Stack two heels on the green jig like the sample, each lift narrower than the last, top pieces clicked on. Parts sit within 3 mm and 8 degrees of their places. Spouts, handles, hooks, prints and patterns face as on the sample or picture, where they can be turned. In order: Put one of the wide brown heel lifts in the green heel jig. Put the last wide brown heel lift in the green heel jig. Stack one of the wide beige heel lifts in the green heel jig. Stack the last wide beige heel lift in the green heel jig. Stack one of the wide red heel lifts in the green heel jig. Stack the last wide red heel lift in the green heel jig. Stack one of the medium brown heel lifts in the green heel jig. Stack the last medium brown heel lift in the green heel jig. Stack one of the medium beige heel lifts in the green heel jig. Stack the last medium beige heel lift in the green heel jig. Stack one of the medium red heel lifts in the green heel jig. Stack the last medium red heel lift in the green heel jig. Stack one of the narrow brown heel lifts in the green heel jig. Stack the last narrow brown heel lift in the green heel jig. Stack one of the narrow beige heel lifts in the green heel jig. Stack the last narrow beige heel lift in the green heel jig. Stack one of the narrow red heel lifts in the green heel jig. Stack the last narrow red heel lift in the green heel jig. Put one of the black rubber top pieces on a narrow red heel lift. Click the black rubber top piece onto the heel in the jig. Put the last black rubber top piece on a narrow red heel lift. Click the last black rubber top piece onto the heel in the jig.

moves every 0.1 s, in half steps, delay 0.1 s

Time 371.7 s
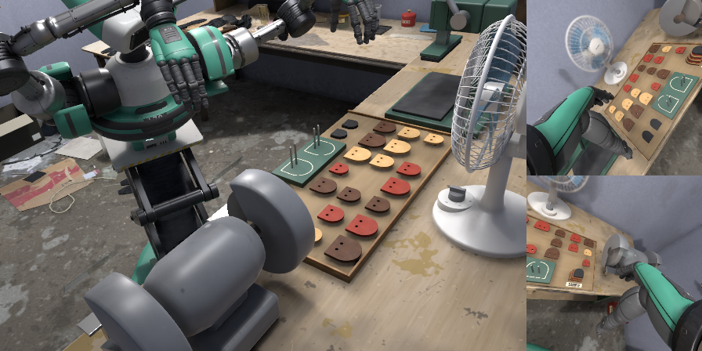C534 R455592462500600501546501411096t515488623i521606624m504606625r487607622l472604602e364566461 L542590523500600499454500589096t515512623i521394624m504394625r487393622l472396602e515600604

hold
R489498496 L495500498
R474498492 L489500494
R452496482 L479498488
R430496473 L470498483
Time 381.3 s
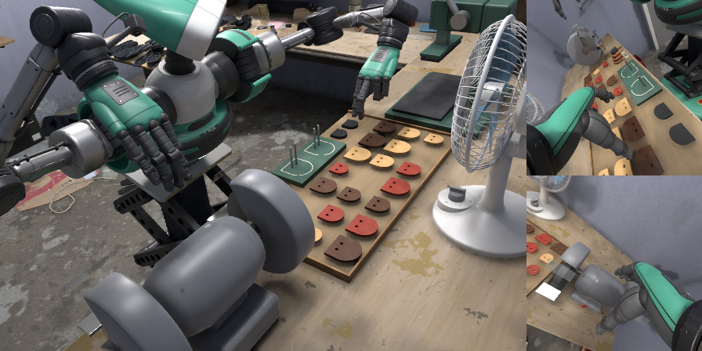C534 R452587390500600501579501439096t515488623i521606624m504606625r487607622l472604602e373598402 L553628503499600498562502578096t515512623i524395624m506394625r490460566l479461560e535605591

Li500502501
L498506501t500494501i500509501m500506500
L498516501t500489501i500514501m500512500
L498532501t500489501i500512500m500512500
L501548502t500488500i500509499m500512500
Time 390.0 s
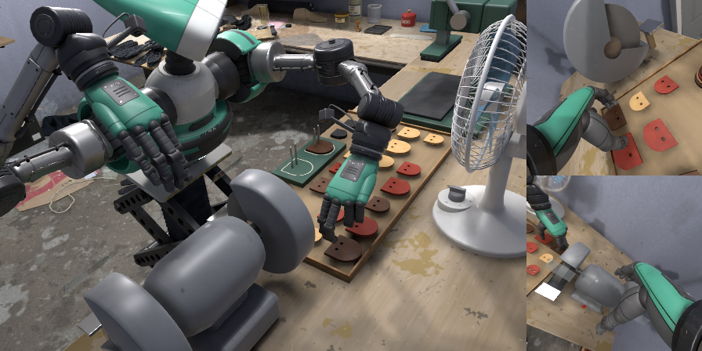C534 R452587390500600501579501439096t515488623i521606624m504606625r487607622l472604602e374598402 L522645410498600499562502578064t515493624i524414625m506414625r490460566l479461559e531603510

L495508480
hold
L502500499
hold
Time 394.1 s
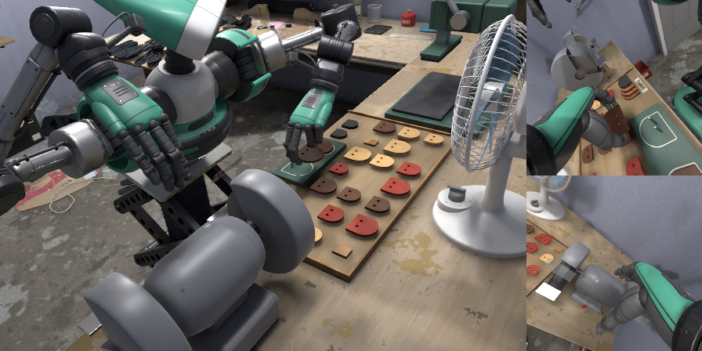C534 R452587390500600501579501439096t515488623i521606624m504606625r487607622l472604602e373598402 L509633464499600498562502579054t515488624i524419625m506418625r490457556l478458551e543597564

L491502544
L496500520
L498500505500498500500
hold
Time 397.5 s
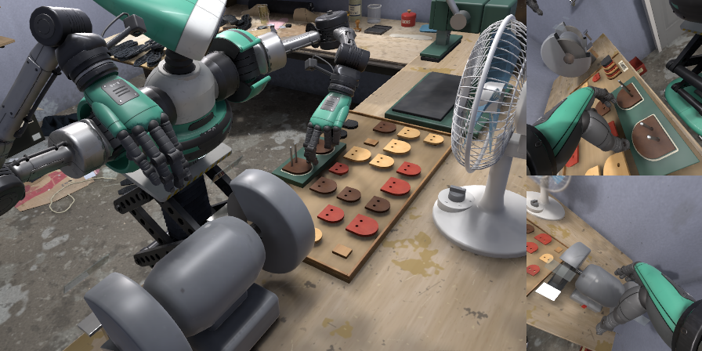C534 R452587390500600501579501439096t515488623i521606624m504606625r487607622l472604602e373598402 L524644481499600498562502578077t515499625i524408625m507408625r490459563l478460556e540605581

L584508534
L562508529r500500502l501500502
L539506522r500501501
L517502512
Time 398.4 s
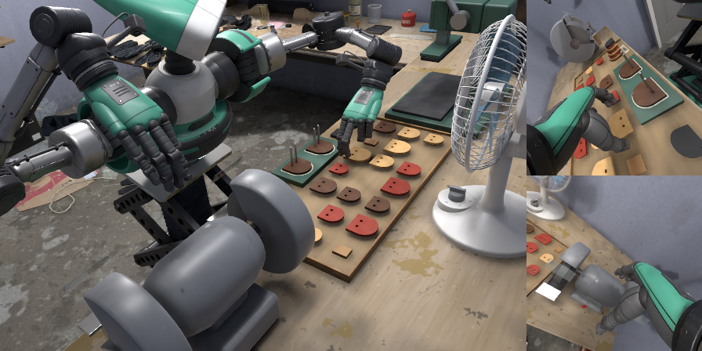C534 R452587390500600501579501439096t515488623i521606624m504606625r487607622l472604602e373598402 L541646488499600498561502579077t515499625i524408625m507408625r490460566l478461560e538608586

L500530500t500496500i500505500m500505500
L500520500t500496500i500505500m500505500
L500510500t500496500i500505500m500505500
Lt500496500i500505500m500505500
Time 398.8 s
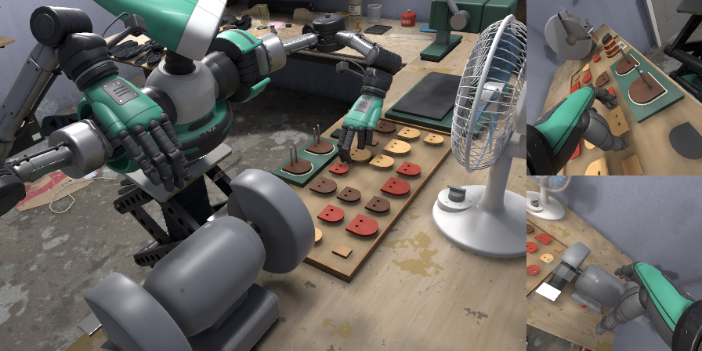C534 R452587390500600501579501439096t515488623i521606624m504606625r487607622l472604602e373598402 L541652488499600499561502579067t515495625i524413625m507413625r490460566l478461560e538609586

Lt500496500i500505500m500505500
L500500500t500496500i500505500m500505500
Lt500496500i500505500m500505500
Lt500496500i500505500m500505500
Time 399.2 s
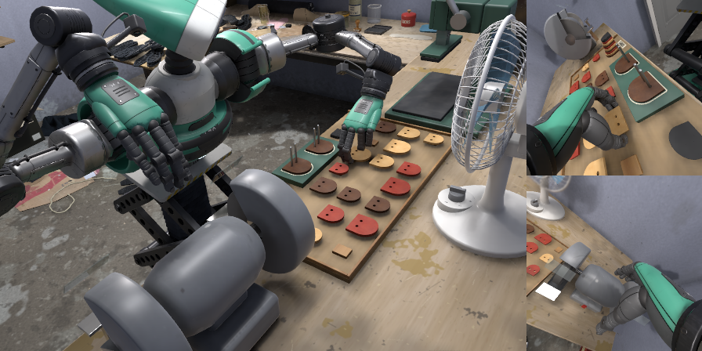C534 R452587390500600501579501439096t515488623i521606624m504606625r487607622l472604602e373598402 L541652488499600498561502579056t515490625i524420625m507419626r490460566l478461560e538609586

Lt500499500i500501500m500501500
Lt500494500i500502500m500502499l500500499
Lt500487499i499504499m500505498r500500497l501500497
L498496501t501484498i499506499m500507498
L498480501r500500497
L493460503t501485498i500508499m499508498r500500497l501499497
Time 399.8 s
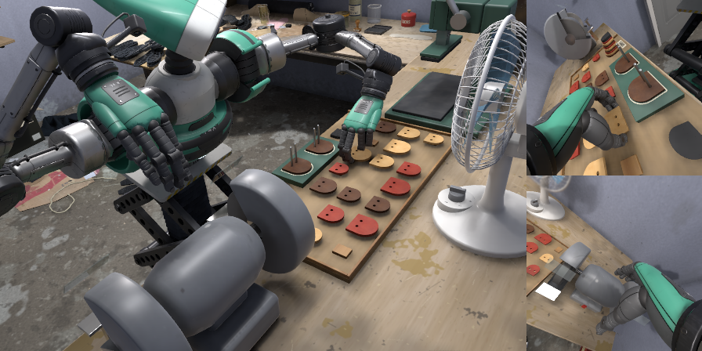C534 R452587390500600501579501439096t515488623i521606624m504606625r487607622l472604602e373598402 L541652488499600499561502579052t515489624i523422625m507421625r490460564l479461557e538609586

L471438509r500500497
L447426518e489478518
L430430525m500508499r500500497l500500498
L427444527
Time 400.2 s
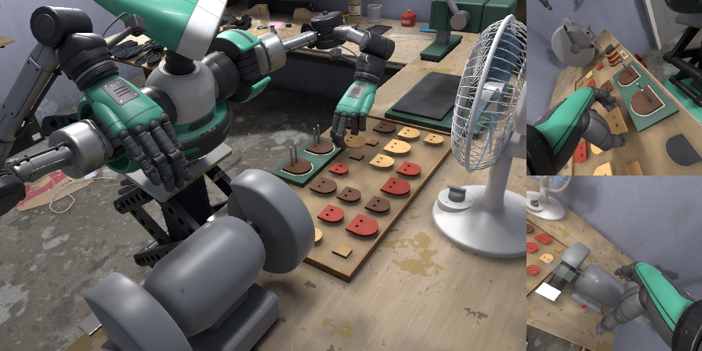C534 R452587390500600501579501439096t515488623i521606624m504606625r487607622l472604602e373598402 L536641490499600498561502579052t515489624i524422625m506422625r490460561l479460555e537606588

L442470522
L464490512r500499498l500499498
L483500506
hold
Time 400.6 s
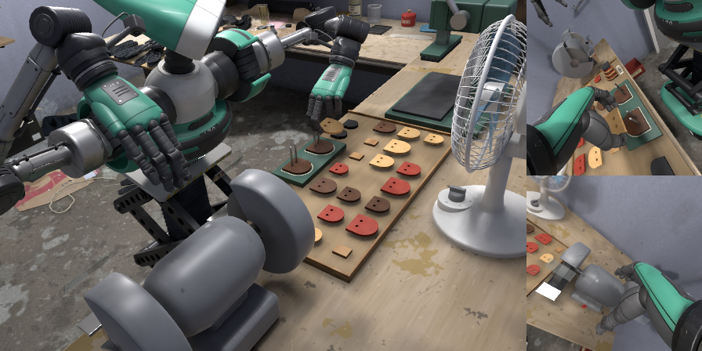C534 R452587390500600501579501439096t515488623i521606624m504606625r487607622l472604602e373598402 L523633494499600498561502579051t515488624i524422625m506422625r490460558l479460553e534605593

Li499508499r499499499l500499499
hold
L500498500
L500488500r500498499
L498480501499500498500
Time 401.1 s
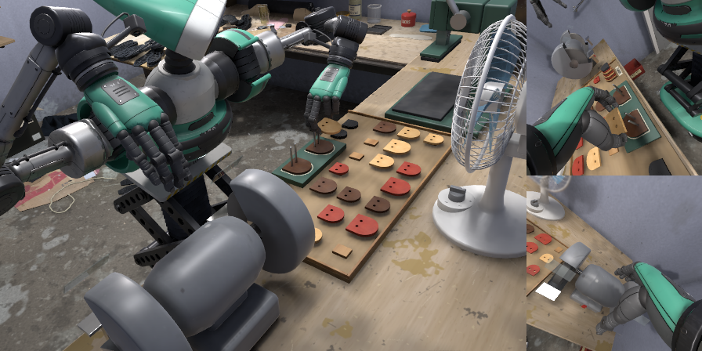C534 R452587390500600501579501439096t515488623i521606624m504606625r487607622l472604602e373598402 L523633494499600498561502579051t515489624i524422625m506422625r490459557l478458551e534605593

L495484502497500493500
L492496502492500486500
L490510502490500483500
L491516504490500483500
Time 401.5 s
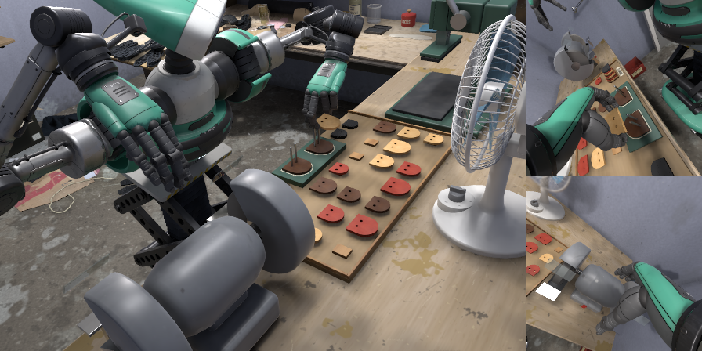C534 R452587390500600501579501439096t515488623i521606624m504606625r487607622l472604602e373598402 L522630494504600496562501579051t515489624i524422625m506422625r490457556l478458551e534605594

L493512503
L496504502
hold
L500500500500500500500
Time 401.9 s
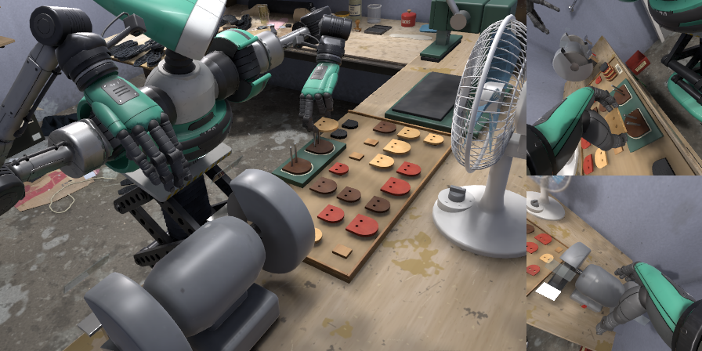C534 R452587390500600501579501439096t515488623i521606624m504606625r487607622l472604602e373598402 L521633495511599491562500579051t515489624i524422625m506422625r490457556l478458551e532606597

L499500503
L486500513
L474502521500502500500
L479504516
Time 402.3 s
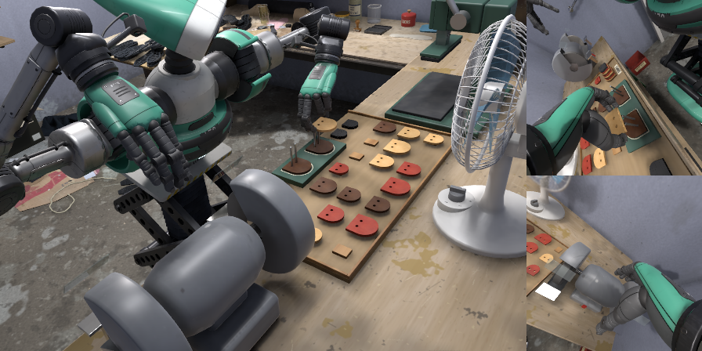C534 R452587390500600501579501439096t515488623i521606624m504606625r487607622l472604602e373598402 L519633496511599491562500579051t515489624i524422625m506422625r490457556l478458551e531606598

L490504507
L498508501
L502514499
L502530499
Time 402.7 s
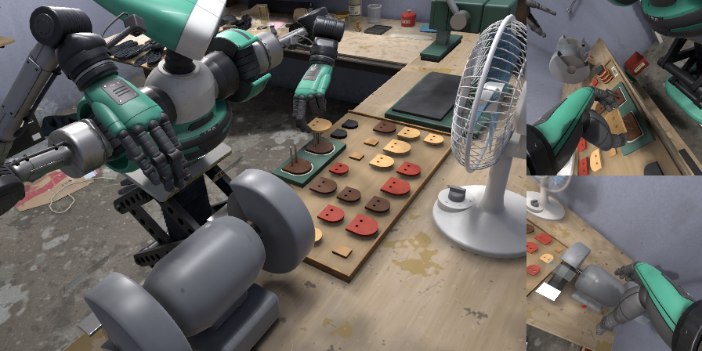C534 R452587390500600501579501439096t515488623i521606624m504606625r487607622l472604602e373598402 L517635498511599491562500578051t515489624i524422625m506422625r490457556l478458551e529608600

L500546500
L498556501
L498554501
L500534500
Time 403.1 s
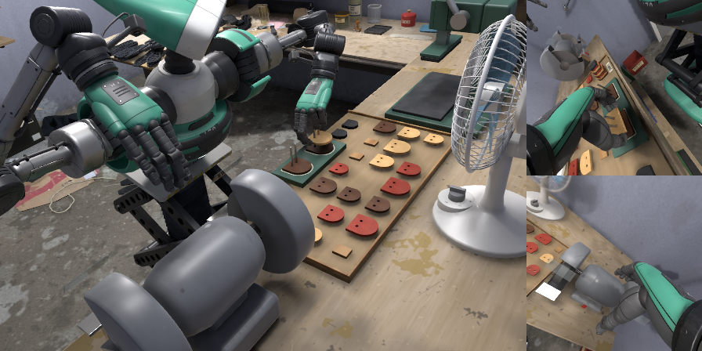C534 R452587390500600501579501439096t515488623i521606624m504606625r487607622l472604602e373598402 L517645498511599491562500578051t515489624i524423625m506422625r490457556l478458551e529609601

hold
hold
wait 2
L501502502t500488499i499506499m500506498
Lt500496500i500502500m500502500
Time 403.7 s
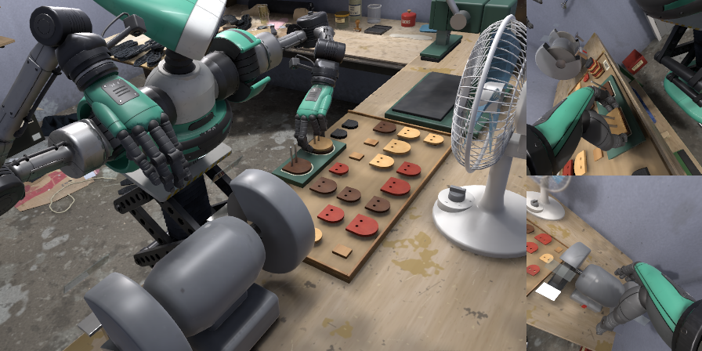C534 R452587390500600501579501439096t515488623i521606624m504606625r487607622l472604602e373598402 L517647498511599491562500578051t515489624i524423625m506422625r490457556l478458551e528610602

L500502500t500501500i500499500m500499500
Lt500501500i500499500m500499500
L500498500t500502500i500498500m500498500
L502492499t500502500i500497500m500498500
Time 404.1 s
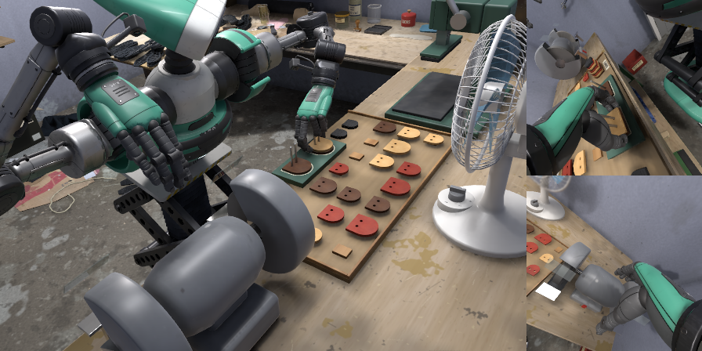C534 R452587390500600501579501439096t515488623i521606624m504606625r487607622l472604602e373598402 L517648498511599491562500578055t515491624i524421625m506420625r490457556l478458551e528610602

L513482499t500505500i500493500m500493500r500501501l500501501
L531476497t500509500i500488500m500488500r500503503l501502503
L561476494501500502500t500507500r500502506l500502505
L586484491502500504500r500501504
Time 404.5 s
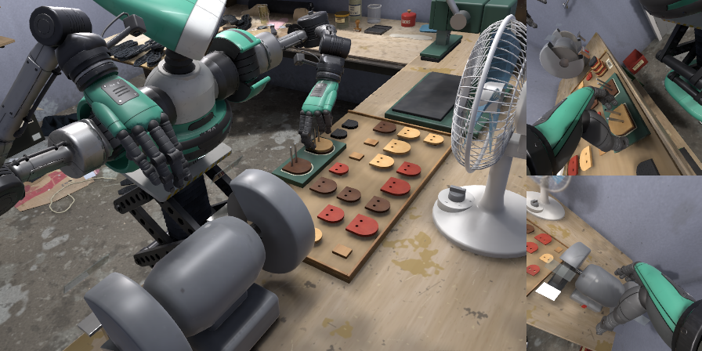C534 R452587390500600501579501439096t515488623i521606624m504606625r487607622l472604602e373598402 L524644497511599491562500578073t515498624i524410625m506410626r490460559l479460554e529610600

L600492487503500507500t500501500r500500503e525488469
L604498488506500508500r500500502l501500502
L607500488505498506500r500500502
L604504488505498506500r500500502l501500502
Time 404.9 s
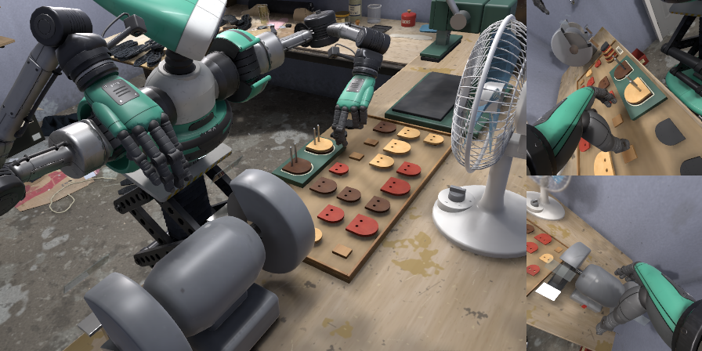C534 R452587390500600501579501439096t515488623i521606624m504606625r487607622l472604602e373598402 L543643495506600494562501578076t515499624i524408625m506408626r490460562l478461557e533608595

L598508488505500506500r500500502l500500502
L588510491505500506500r500500502
L567514492505500506500r500500502l500500502
L541514494e510494473
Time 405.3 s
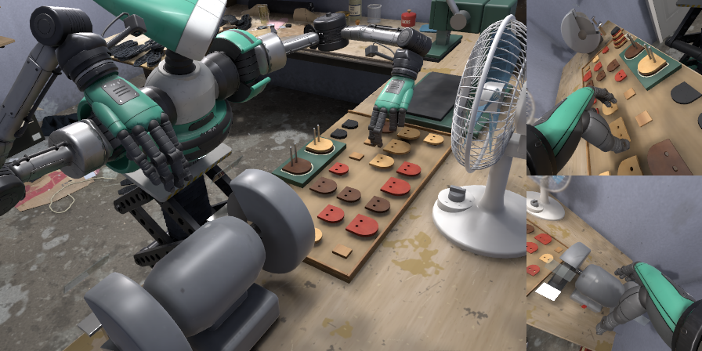C534 R452587390500600501579501439096t515488623i521606624m504606625r487607622l472604602e373598402 L563645493500600497562502579076t515499624i524408625m506408626r490460565l478461559e539608584

L517508499501500502500
L504500500
hold
hold
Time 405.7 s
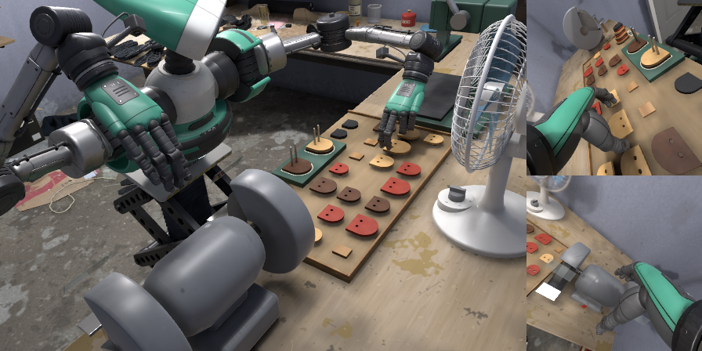C534 R452587390500600501579501439096t515488623i521606624m504606625r487607622l472604602e373598402 L566646492498600498562502579076t515499624i524408625m506408626r490460566l479461560e541607580

L500514500t500497500i500503500m500503500
L500528500t500495500i500506500m500505500
L501530502t500495500
L501520502t500495500i500506500m500505500
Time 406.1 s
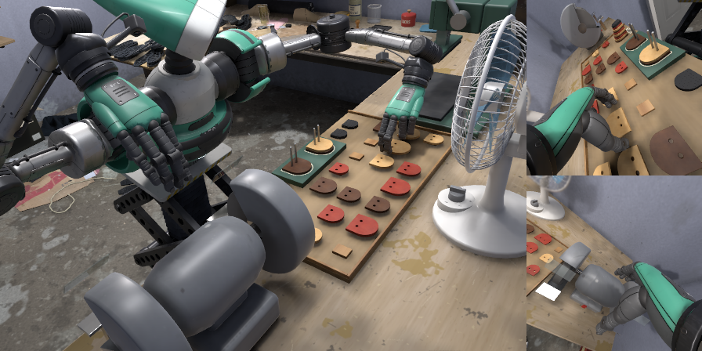C534 R452587390500600501579501439096t515488623i521606624m504606625r487607622l472604602e373598402 L566650492498600498562502579070t515496624i524412625m506411626r490460566l479461560e541608580

L500510500t500495500i500506500m500505500
L499504498t500495500i500505500m500505500
Lt500495500i500505500m500505500
Lt500495500i500505500m500505500
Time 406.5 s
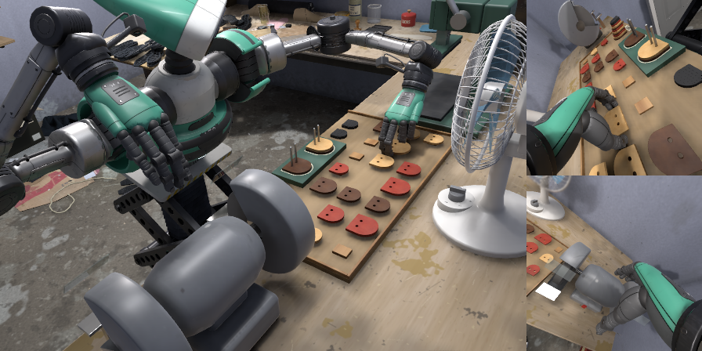C534 R452587390500600501579501439096t515488623i521606624m504606625r487607622l472604602e373598402 L566652492499600498562502579057t515490624i524419625m506417626r490460566l479461560e541609580

Lt500496500i500505500m500505500
Lt500501500i499500500m500505500
Lt500496500i499501500m500501499l500500499
Lt500489500i499503500m500503499r500500498l500500498
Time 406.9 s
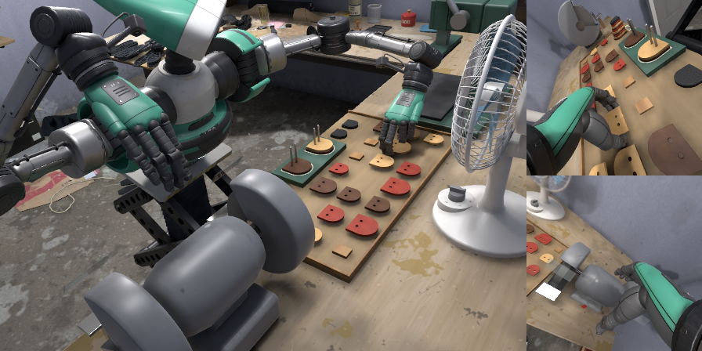C534 R452587390500600501579501439096t515488623i521606624m504606625r487607622l472604602e373598402 L566652492499600498562502579055t515491624i524421625m506421626r490460566l479461560e541609580

Lt501483498i500507499m500505498r500500497l501500497
L499496503
L498482501t501485498i500509499m500508498r500500497l501499497
L497464499i499509499r500500497
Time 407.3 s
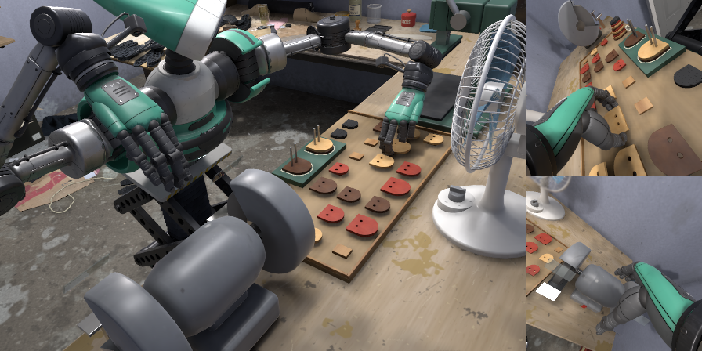C534 R452587390500600501579501439096t515488623i521606624m504606625r487607622l472604602e373598402 L566652492499600498562502579052t515487624i524421625m506420625r490460563l479461557e541609580

L487444495l500500498
L473432493r500500497l500500498
L444436484
L421450477r500499497l500499498e496482506
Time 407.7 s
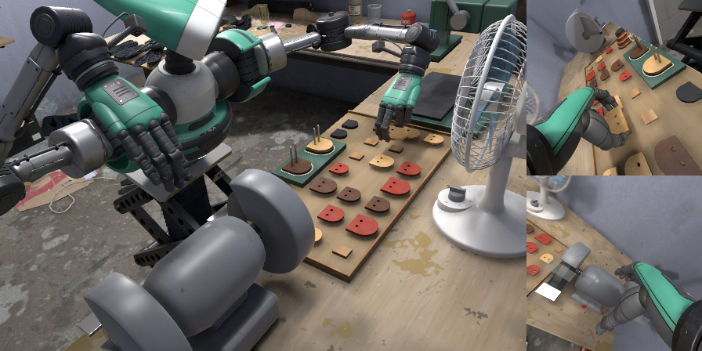C534 R452587390500600501579501439096t515488623i521606624m504606625r487607622l472604602e373598402 L562640491499600498562502579052t515488624i524421625m507420625r490460560l479460554e541606580

L406468473e493480510
L398480470
L395486469m500508499r499499498l500499498
L395494469
